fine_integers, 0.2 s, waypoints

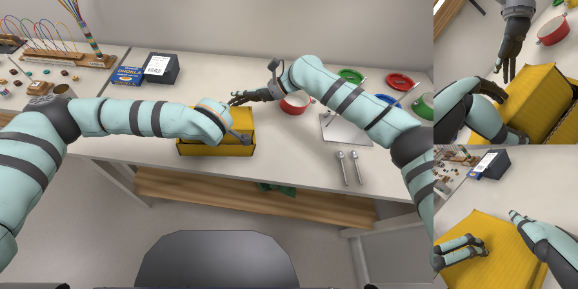R 505 -62 117, -60 70 -40, 75 31 -59, 24, tips 47 87 62, 23 120 82, 4 129 86. L 460 -17 112, 14 -3 -99, -98 16 -14, 61, tips 14 -2 105, 17 -75 105, 4 -76 105. Base. Head 0 52. Camera 123 -1 551, 53 0 -85, 0 -100 0
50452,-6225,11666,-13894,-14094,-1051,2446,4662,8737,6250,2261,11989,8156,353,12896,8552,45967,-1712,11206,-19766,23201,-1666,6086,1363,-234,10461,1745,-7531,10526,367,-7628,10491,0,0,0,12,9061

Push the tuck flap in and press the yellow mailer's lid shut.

50776,-6185,11708,-13867,-14037,-1002,2296,4665,8723,6257,2202,11966,8163,258,12530,8915,45146,-1757,10333,-20241,23753,-428,4688,1260,-1078,10467,1743,-7078,10525,363,-7335,10501,0,7,4,7,9062
